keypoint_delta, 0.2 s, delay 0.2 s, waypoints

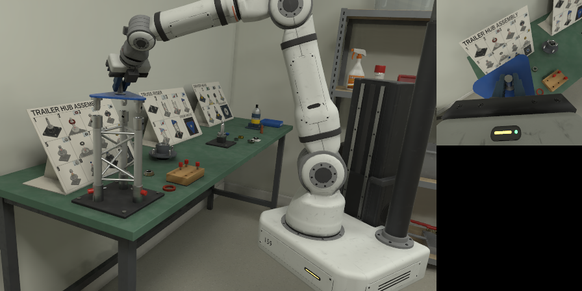R -288 125 1085, -41 70 59, 82 0 57, 16. Base. Camera 490, 2 26 97, 100 -7 0

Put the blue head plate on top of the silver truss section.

R499519499513501509490501493 B500500500
